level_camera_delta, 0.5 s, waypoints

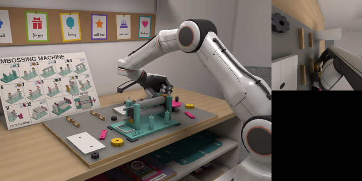R 167 394 1150, 65 71 -27, 38 0 92, 8, tips 24 45 154, 25 85 156, 9 62 98, -14 57 87, -30 57 79. Base. Camera 415, 0 27 96, 100 -2 0

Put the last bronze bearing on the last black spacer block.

R501481500500501500496t500503499i501497499m500500496r499502497l500501497 B500500500
